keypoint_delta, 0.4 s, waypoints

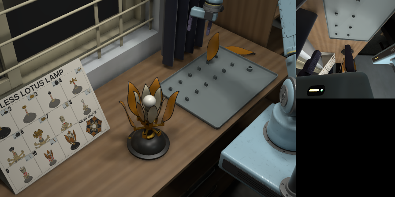R 254 899 1392, -12 96 -25, 93 2 -38, 68. Base. Camera 1139, 1 67 74, 100 -2 0

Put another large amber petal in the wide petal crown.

R614571609488495525453492471 B500500500
